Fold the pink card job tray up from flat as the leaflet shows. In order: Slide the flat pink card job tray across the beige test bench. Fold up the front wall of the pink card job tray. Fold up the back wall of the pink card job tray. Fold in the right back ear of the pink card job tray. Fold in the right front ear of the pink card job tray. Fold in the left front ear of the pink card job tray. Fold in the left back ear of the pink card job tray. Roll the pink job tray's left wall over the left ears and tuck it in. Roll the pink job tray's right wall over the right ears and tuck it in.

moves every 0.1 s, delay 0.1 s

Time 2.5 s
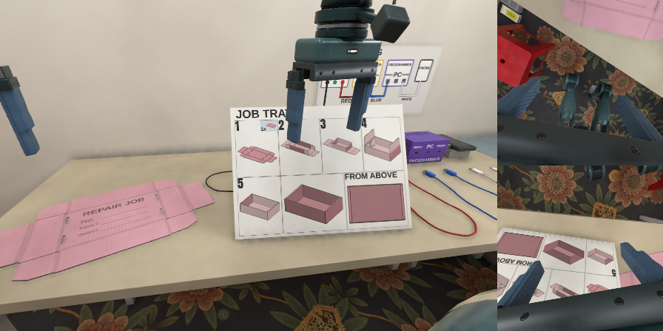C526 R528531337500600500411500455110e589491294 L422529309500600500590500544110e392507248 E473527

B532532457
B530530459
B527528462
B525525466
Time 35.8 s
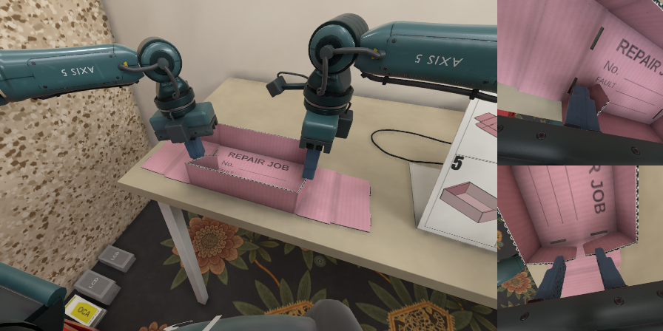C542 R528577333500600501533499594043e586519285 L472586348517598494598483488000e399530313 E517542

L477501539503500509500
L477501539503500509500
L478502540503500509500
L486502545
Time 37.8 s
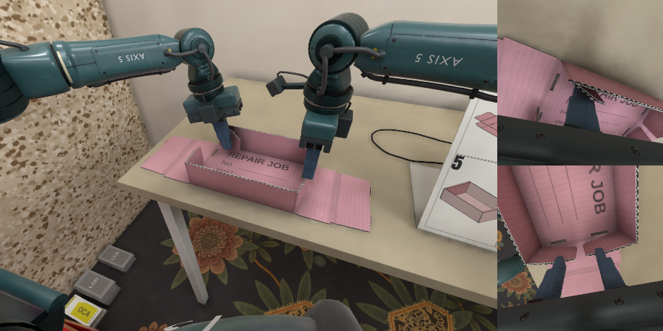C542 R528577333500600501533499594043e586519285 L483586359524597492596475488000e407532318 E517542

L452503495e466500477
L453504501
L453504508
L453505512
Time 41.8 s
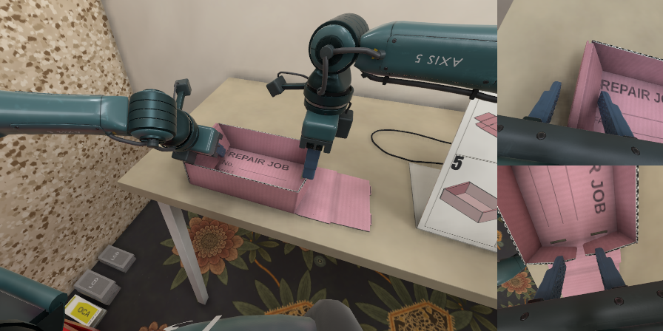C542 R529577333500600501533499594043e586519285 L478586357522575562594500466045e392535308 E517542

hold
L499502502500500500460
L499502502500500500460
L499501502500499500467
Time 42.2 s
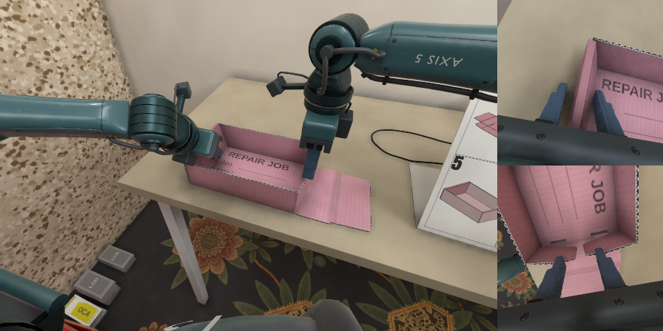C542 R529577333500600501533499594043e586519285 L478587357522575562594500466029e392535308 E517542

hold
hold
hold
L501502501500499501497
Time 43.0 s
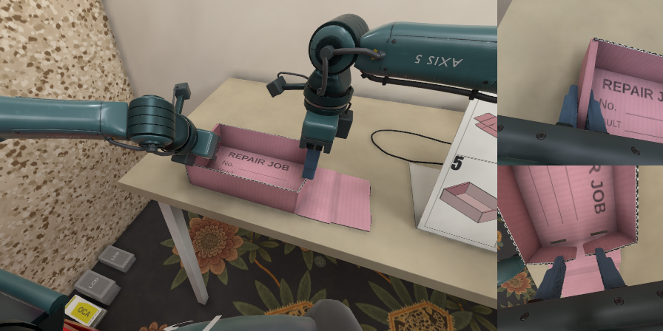C542 R529577334500600501533499594043e586519286 L477587357523575562594500465009e392536308 E517542

L501521501
L500524501
L500524501498498501508
hold
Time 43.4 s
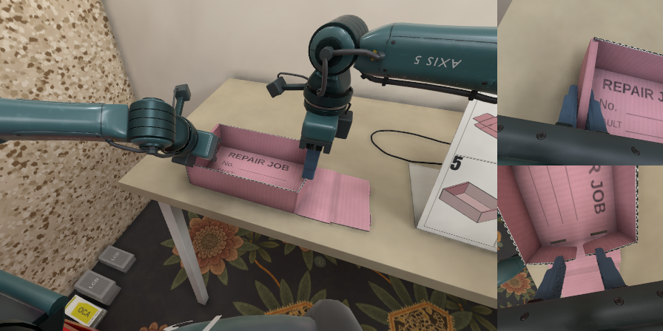C542 R529577334500600502533498594043e586519286 L477588358523574563594500465010e392536308 E517542

hold
hold
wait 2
R497510502
R494505503
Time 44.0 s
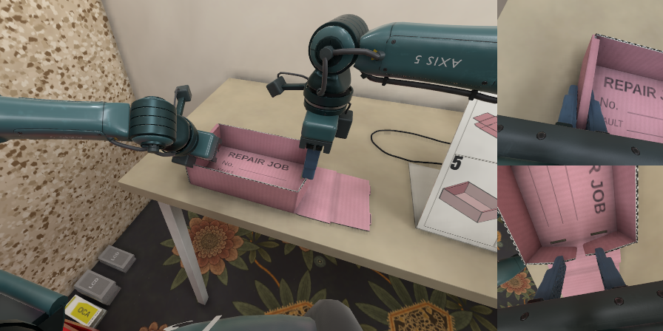C542 R529577334500600501533499594043e586519286 L477589357522576561594500465009e392536308 E517542

R494494503
R498484500499498501460 L501517503501498500504
R514486490502486502460 L501511503
R529494480505474503460 L501504503502499500500
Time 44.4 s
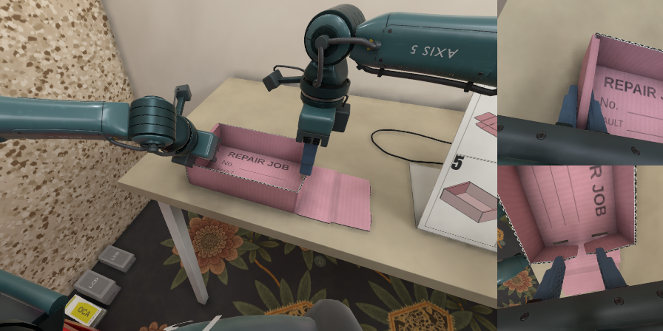C542 R528572333500600501530499596036e588517284 L477589357522576560594500466009e392536308 E517542

R537500474506469504500e550502470 L499502503502502500500
R536500472506467504500e549506466 L498502504502505499500
R536501472506467503500e546509463 L496503502501508499500
R536503473505467503500 L496504502501508500500
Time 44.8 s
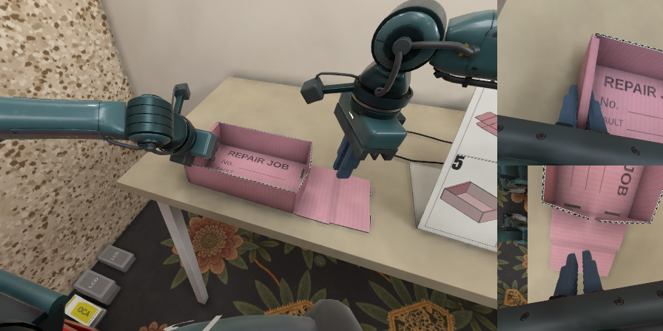C542 R545572319491599510478489597000e609519269 L477588357527576559592499460009e390536305 E517542

R533512476505467503500 L497507501501505500500
R528523480506468503500 L498509501
R518535488506468504500 L497510501499501497500
R509540495505469503500 L497509501499501494500
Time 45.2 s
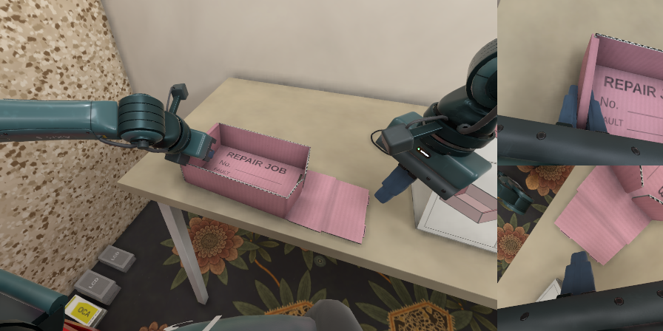C542 R556579311482598513441479578000e622530254 L476589357529577557590499456009e388536303 E517542

R502531499503480501500 L497509501500500495500
R499517501
R498507501
hold
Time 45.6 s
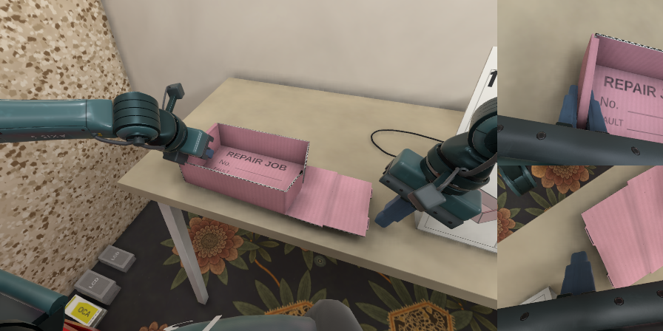C542 R557590311477597512425475561000e624535253 L476589357533577555590493456009e387537302 E517542

hold
hold
R491501505500498500500
R483499508500496500500e491497516
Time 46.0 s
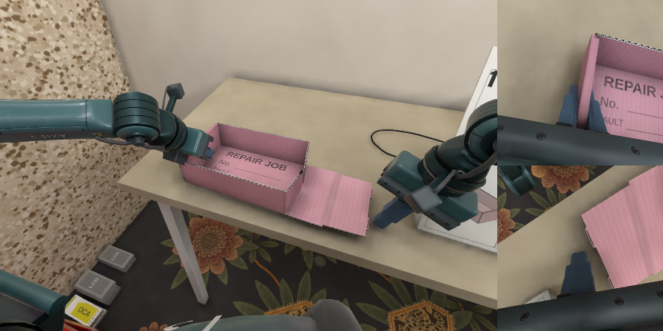C542 R555590312477597511423475559000e623535254 L476589357533577555590493456009e387537302 E517542

R482488509e490492516 L498509501503501500500
R485478508500499500515e490486513 L498509501504501502500
R483477510500499500500 L501509500504501503500
R482481512499498498528 L503509499503501502500
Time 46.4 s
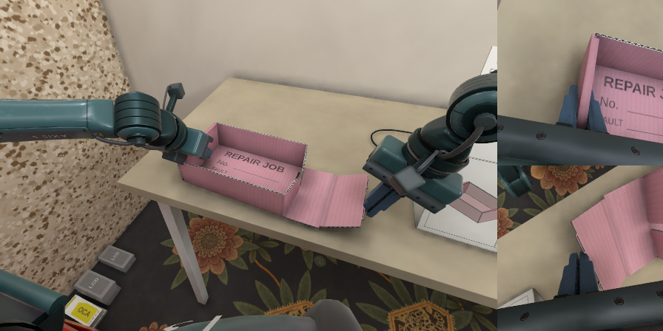C542 R549582314478597510422476557012e618530261 L475589358528577558590500457009e388536304 E517542

R481485514499496495500
R480486515498494492524
R478483516497492490500
R478479516497491488521
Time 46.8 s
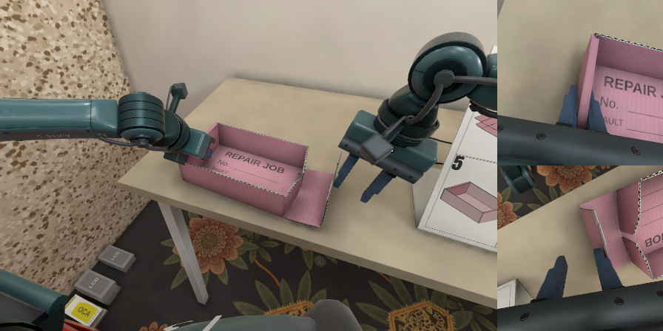C542 R541575320487599505415487551044e607524272 L475589358527577558590501457009e389536304 E517542

R482481516501493489500
R485487515505495491500
R486490514506497491500
R484492514507497491500
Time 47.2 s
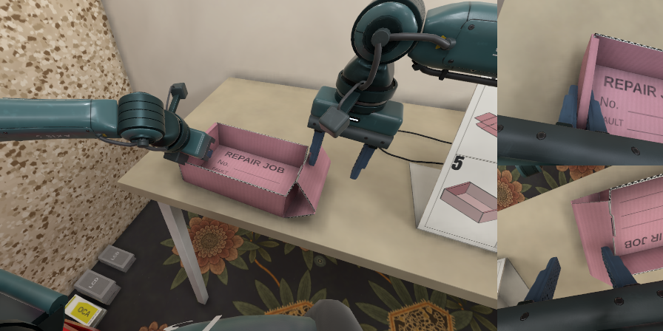C542 R534569326502600509410498543059e595517280 L475589358527577558590501457009e389536304 E517542

R479499516511498492500
R475509519515500493500
R479517517518500493500
R487522513518500493500
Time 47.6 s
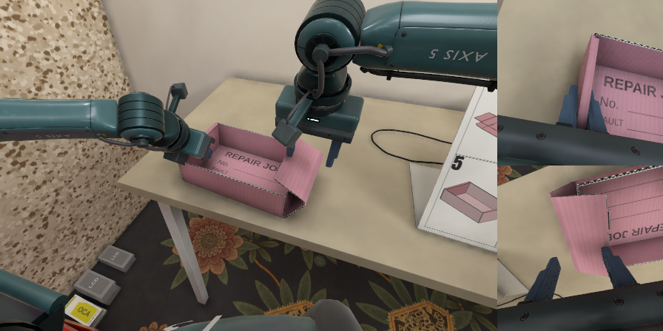C542 R524572333515593532409500541060e584514284 L475589358528577558590500456009e389536304 E517542

R497525508518500492500
R503526505517500493500
R507528504512500494500
R507530505508500494500
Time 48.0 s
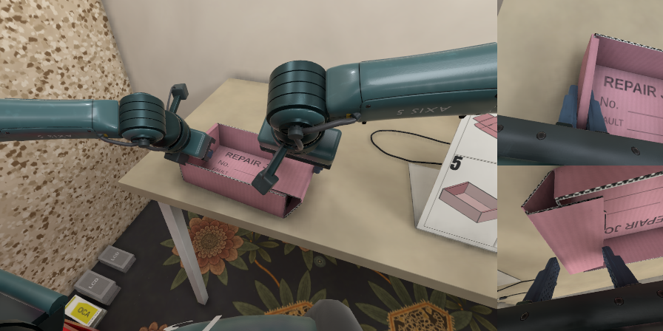C542 R523576335521582554409496541060e581513286 L475589359528577558590501456009e389536305 E517542

R509532505505501493500
R514531502503503492480
R515533502499503493500e492508506
R514535499494503493460
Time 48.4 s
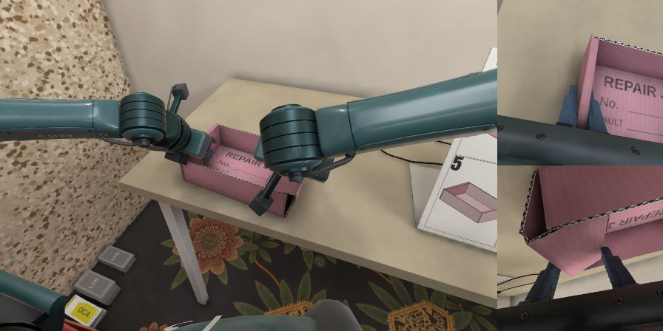C542 R522578337521572566409491539053e580514287 L476589358528577558590500456009e389536305 E517542

R515535498491502492460
R501503503499500500500 L501502503499500500500
R501503503498500500503
L502502502500500500500
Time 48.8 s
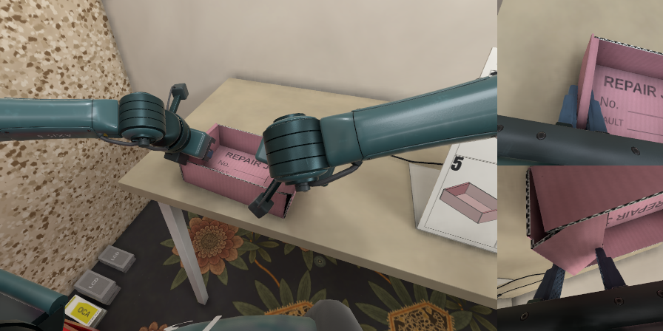C542 R522577337519570569409486539036e580513285 L475588358528577557590500456009e388536304 E517542

hold
hold
hold
R497499502494501495494 L500506500
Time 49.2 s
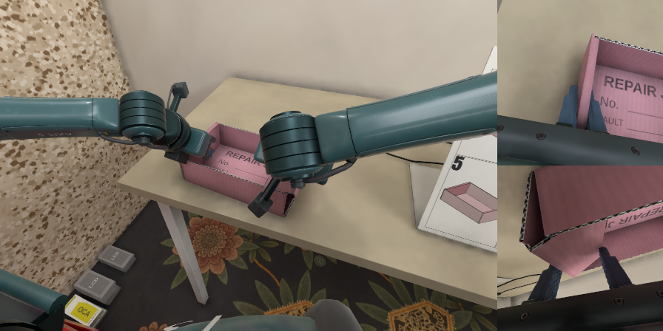C542 R522578337522572566409491540053e579513286 L476589358528577557590500456009e389536304 E517542

R494500504489501491487 L500509500
R496506503492501493500 L500510500
R501512502
R501511501499499500500
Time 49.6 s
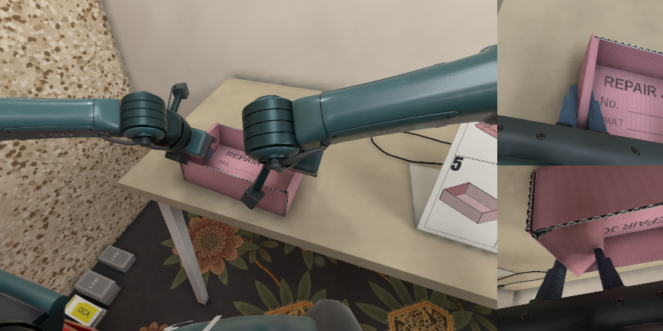C542 R521580338529576559409502542040e573513288 L475589359527577557590501457009e389536305 E517542

hold
hold
hold
R503508501500500500490
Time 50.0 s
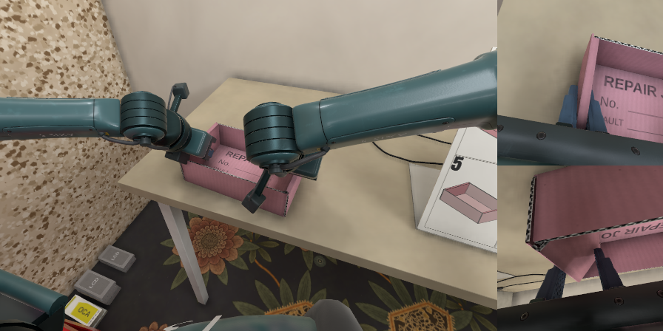C542 R522581338528576559409502541039e574514288 L476589358527577557590501457009e389536305 E517542

R507513501500500500490
R508514500500500500490
R508511500500500500482
R506507500
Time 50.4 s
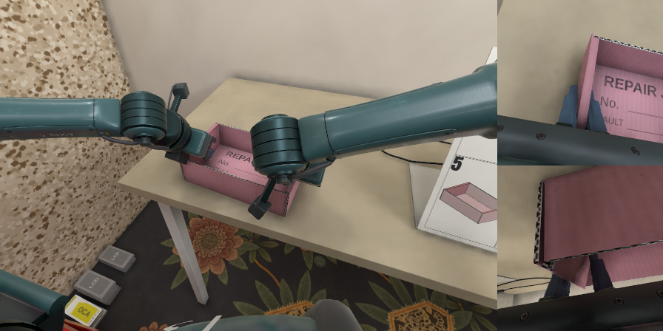C542 R524585337528576559409502541017e576516288 L476589358527577557590501457009e389536305 E517542

hold
R500502501499500500497
R500501501499500500494
R499501501499500500495
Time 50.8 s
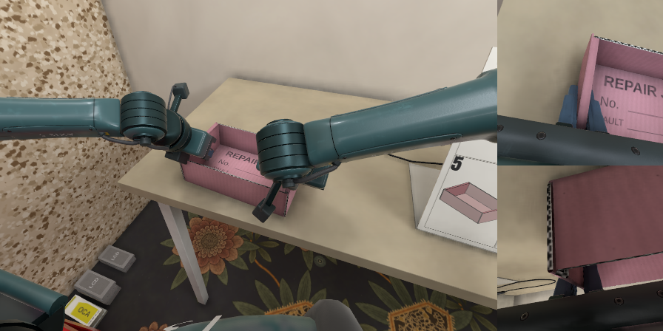C542 R525586337528576559409502542009e577516288 L475589359527577557590501457009e389536305 E517542

R499502501499500500497
R500507501
R501512501 L500511499500501499514
R501516501 L500512499
R501521501499499499500 L500514500
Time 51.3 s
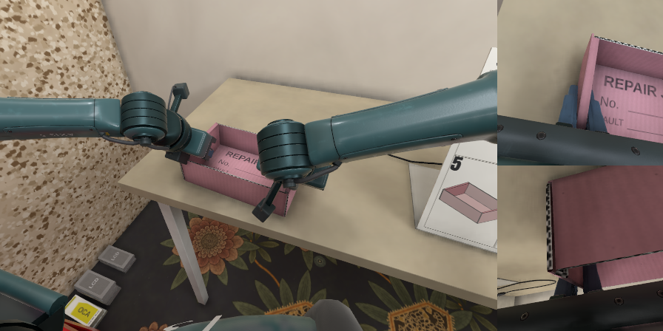C542 R525586338528576559409501542009e577517288 L476589359528577557590500456016e389536305 E517542

R501524501 L500516500501500500489
R501526500498499499508 L500518500
hold
hold
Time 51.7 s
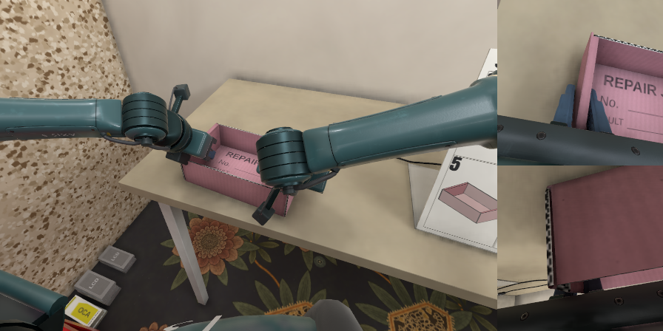C542 R525588338528575559409501542010e577518289 L476590359527578556590500456010e390537305 E517542

hold
hold
hold
hold
R502507502501499498540 L500509503501500499540
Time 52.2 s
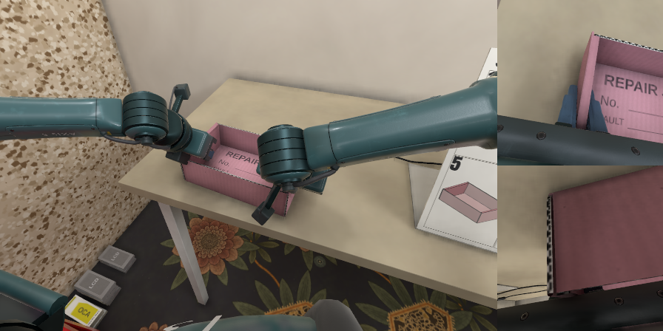C542 R525589337527577557409501542009e577518289 L476590359527578556590501456010e390536305 E517542

R502496502501499499540 L500499505500500499540
R500477499498500503540 L499479503497499499540
R498458494493500507539 L497459497491498499536
R498449489490501510500 L495449491487498499500
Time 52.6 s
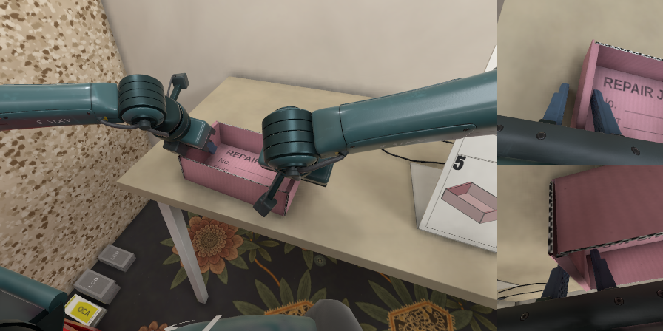C542 R525579335523582552409499542039e581513285 L475581358526583550591497458042e390533304 E517542

R500451488489501511500 L491451492485498500500e501479498
R511459482489501512500 L479459495484499500500
R522467475489501512500 L467466499484499501500
R529474471489501512500 L460472502484499501500
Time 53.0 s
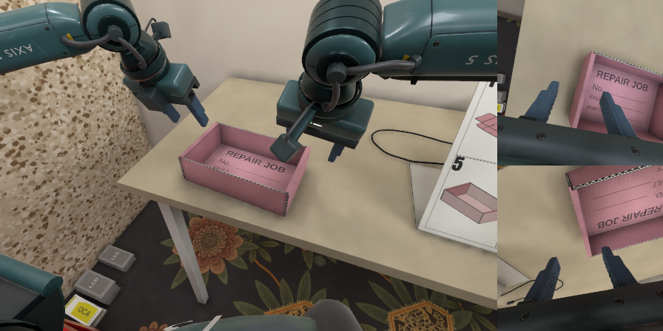C542 R529561327508592538411490544060e593508277 L466563356524592530592488462060e388527302 E517542

R530479472489501510500 L460478503485498500500
R520488482493501506500 L474488502491499500500
L490496501
R501501500
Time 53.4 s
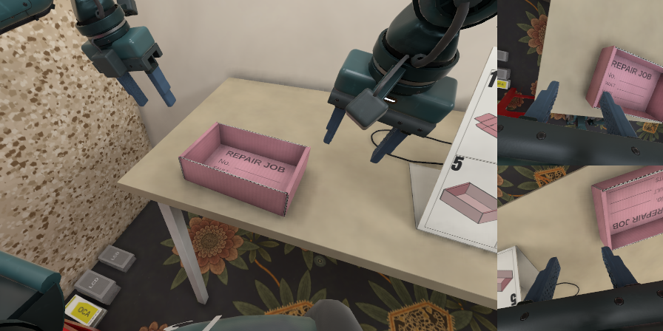C542 R538555319499596528413485546060e604509269 L455556357524595518592483465060e387527300 E517542

R500501500499500500500
R500501500 L500501500
hold
hold
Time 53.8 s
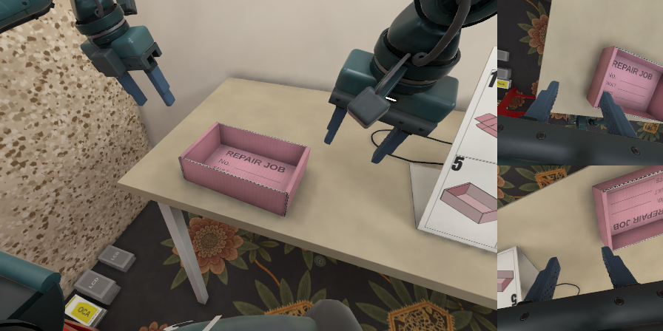C542 R538555319499596528413486546060e604510269 L455556357524596518592484465060e387527300 E517542

hold
hold
R500501499 L499501500
hold
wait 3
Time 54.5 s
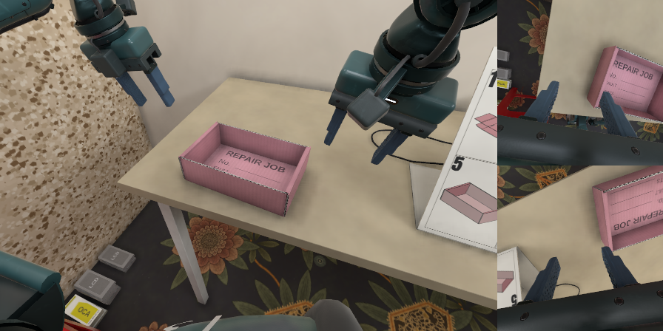C542 R538555319499596528413486546060e604510269 L454556357524596518592484465060e387527300 E517542

hold
hold
hold
hold
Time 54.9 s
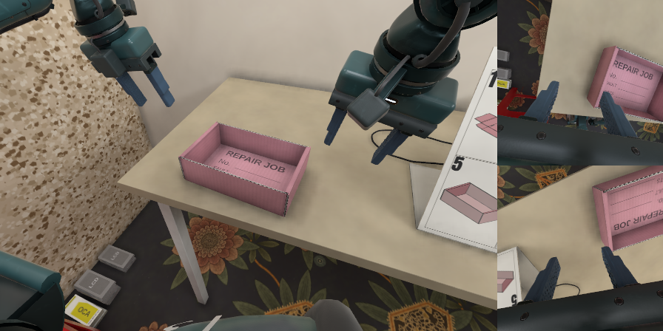C542 R538555319499596528413486546060e604510269 L454556357524596518592484465060e387527300 E517542

hold
hold
hold
hold
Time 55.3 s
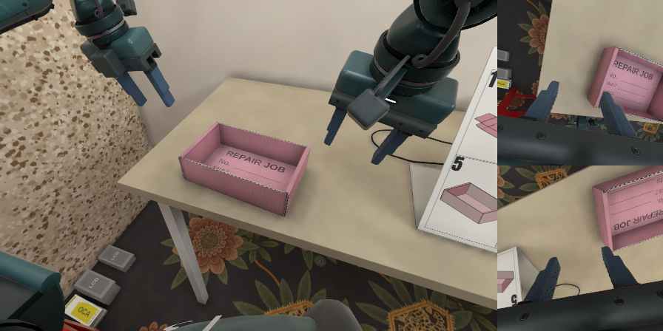C542 R538555319499596528413486546060e604510269 L454556357524596518592484465060e387527300 E517542

done
